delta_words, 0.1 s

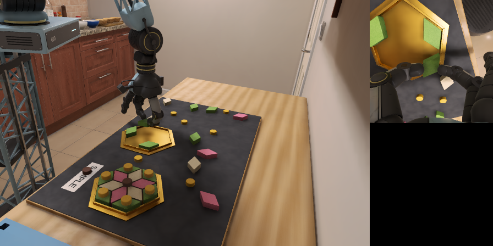R -111 427 836, 0 100 0, -62 0 78, 25, tips 0 -26 158, 30 111 167, 0 22 160, -30 111 167. Camera 478, 2 46 89, 100 -5 0

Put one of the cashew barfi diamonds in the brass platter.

R down 13 away 1 ccw 1 close 15t500502499i500500501m500498498r500500500
